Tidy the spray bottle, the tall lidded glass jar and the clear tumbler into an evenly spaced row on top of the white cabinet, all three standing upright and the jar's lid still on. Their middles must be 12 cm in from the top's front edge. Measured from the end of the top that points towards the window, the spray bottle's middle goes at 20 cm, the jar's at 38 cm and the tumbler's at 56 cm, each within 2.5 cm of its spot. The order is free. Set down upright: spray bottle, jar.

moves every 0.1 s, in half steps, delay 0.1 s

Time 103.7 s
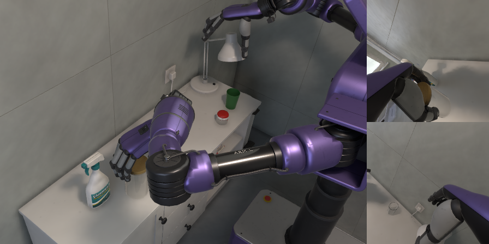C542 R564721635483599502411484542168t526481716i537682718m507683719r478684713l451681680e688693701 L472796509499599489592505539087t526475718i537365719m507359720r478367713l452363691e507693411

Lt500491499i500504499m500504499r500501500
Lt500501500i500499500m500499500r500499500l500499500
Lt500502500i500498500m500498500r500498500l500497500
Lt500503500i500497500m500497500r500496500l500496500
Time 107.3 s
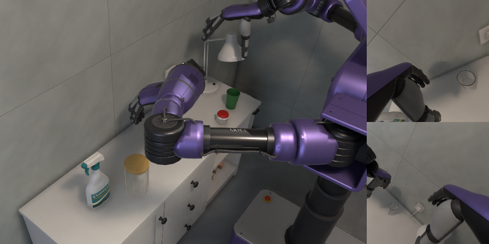C542 R564721635483599503411484542168t526481716i537682718m507683719r478684713l451681680e688693701 L490785573499600494593498463113t526487718i537349719m507348719r478347713l452344691e503687442

L530520600512534498500
L532522599511528501500e507532563
L531522597511520502500e509530571
R502498499 L531520591511510502500e513534576
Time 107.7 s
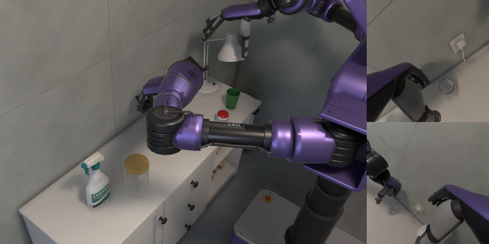C542 R564721635483599503411484542168t526481716i537682718m507683719r478684713l451681680e688693701 L496790595501600496582497443113t526487718i537349719m507348719r478347713l452344691e503691454

L527520579e516534577
L519514563
L516510545
L510504522
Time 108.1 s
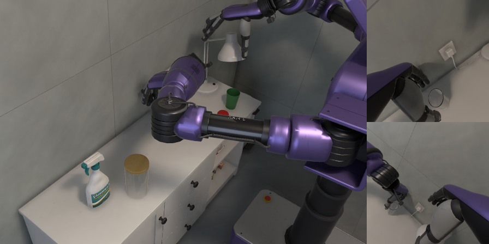C542 R564721635484599503411484542168t526481716i537682718m507683719r478684713l451681680e689693701 L500794611501600498580498440113t526487718i537349719m507348719r478347713l452344691e506694470

L504500505505500502500
hold
hold
L503524497t500496500i500505500m500504500r500504500l500504500
